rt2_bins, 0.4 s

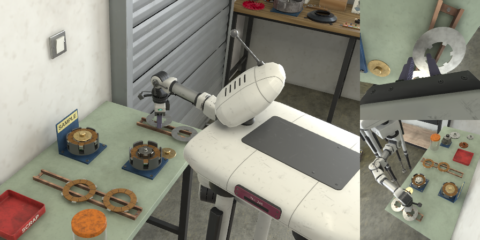R 783 -304 53, -1 0 -100, 71 -70 0, 33. Base. Camera -379 978 1202, 53 -65 -55, -75 -66 6

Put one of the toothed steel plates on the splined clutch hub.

0 92 177 161 128 127 159 254 128 128 128
